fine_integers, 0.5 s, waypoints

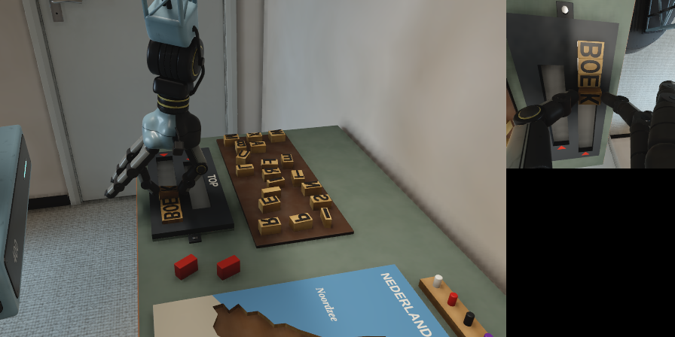R 409 276 45, -13 5 -99, -98 14 13, 36, tips 0 -32 175, 30 114 166, 0 28 178, -30 106 171. Camera 285 -516 536, 32 81 -50, 93 -37 1
40929,27603,4490,20096,-23208,-1847,3635,0,-3212,17542,3034,11421,16590,0,2753,17759,-3034,10578,17108

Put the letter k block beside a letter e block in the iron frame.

41174,27593,3807,20134,-23271,-1866,2161,0,-2860,17469,3034,11442,16583,0,2240,17645,-3034,10567,17117
